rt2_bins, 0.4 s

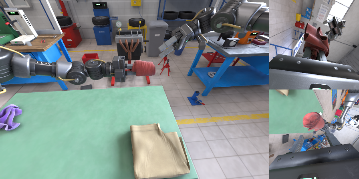R 582 -124 1299, -25 82 -52, -67 25 70, 73. L 527 -29 1241, 0 -100 0, 10 0 99, 18. Base. Head 0 45. Camera 132 0 1508, 71 0 -71, 0 -100 0

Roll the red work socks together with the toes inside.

0 118 131 137 88 103 159 67 128 128 128 128 128 128 212 128 128 128 128 128
